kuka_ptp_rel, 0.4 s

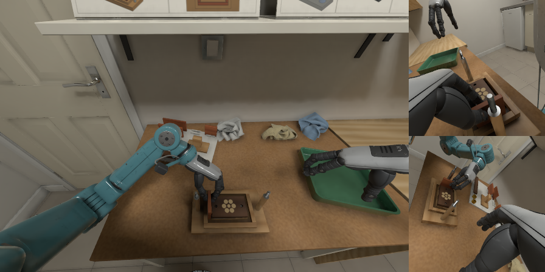R joints 80 82 -54 126 108 -67 -22, 413 -265 192, 0 0 -100, 42 91 0, 96, tips 15 -12 123, 21 106 124, 4 106 125. L joints 46 22 -36 113 80 -93 -9, 371 33 79, -41 -12 -90, -17 98 -5, 4, tips 15 -37 124, 20 -56 126, 4 -56 125. Torso joints 201. Base. Head 11 43. Camera 196 15 499, 72 13 -68, 18 -98 0

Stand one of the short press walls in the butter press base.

L: PTP_REL {A1 -0.33, A2 0.05, A3 -0.14, A4 -0.13, A5 -0.24, A6 0.25, A7 -0.37}
L: GRIP(0.0)
